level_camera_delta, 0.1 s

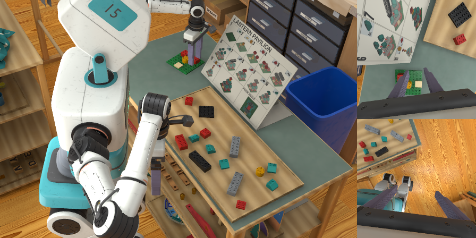R -33 1083 875, 0 100 0, 2 0 -100, 128. L 110 1312 1703, 1 100 1, -54 1 -84, 50. Base. Camera 2146, 2 70 71, 100 -3 0

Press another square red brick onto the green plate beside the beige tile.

R500500500500500500500 L493498445499488501504
